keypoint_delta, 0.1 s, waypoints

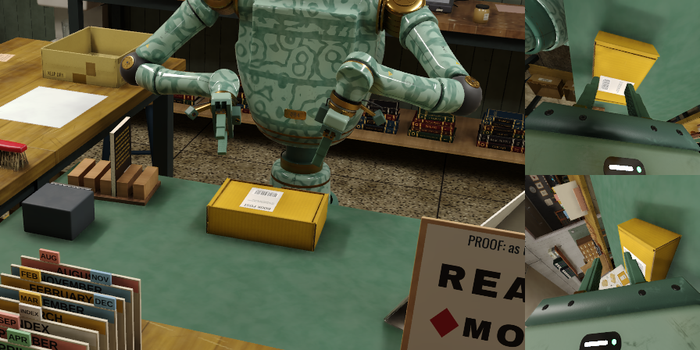R -62 679 1674, 2 37 -93, 9 93 37, 40. L 164 655 1564, -30 95 6, -24 -2 -97, 46. Base. Camera 839, 2 41 91, 100 -5 0

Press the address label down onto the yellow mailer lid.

done
